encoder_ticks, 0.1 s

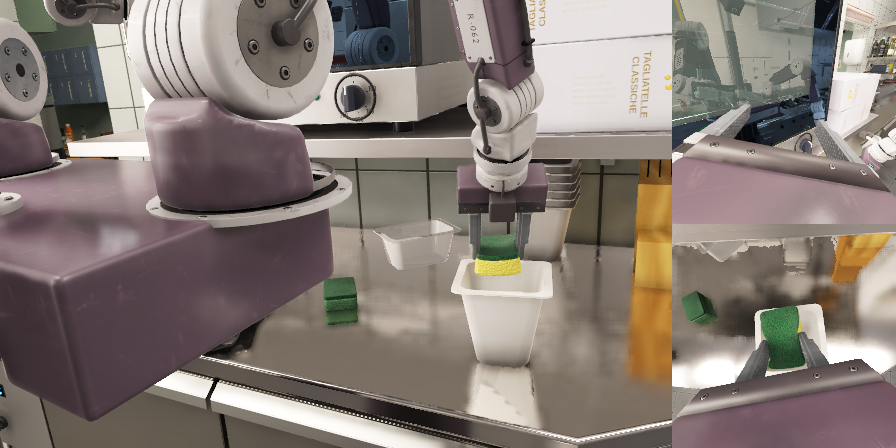R joints 10 53 106 101 16 50, 542 -204 183, 44 19 -88, 38 -92 -1, 50. L joints 29 2 143 116 68 17, 481 169 568, 88 -47 -7, -47 -85 -26, 110. Torso joints 891. Camera -227 -468 469, 78 56 -28, 56 -82 -8
2164,2649,3249,3194,2225,2614,50,2373,2069,3670,3369,2819,2238,110,891

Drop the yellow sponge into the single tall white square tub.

2175,2676,3226,3206,2221,2600,48,2373,2069,3671,3369,2819,2238,110,891
